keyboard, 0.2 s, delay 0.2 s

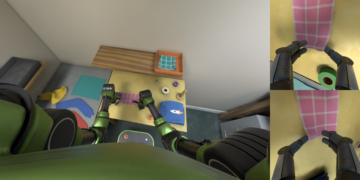R 52 918 333, -5 92 39, 17 -38 91, 36, tips 0 -27 145, 12 26 147, -12 26 147. L -156 919 376, 24 91 33, -17 37 -91, 43, tips 0 30 146, 12 -29 146, -12 -30 147. Base. Camera 957, 0 89 46, 100 0 0

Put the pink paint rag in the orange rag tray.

R> r3 s2 z18 thumb 0 -3 0 index 0 3 0 middle 0 3 0 L> r4 s2 z15 thumb 0 3 0 index 0 -3 0 middle 0 -3 0
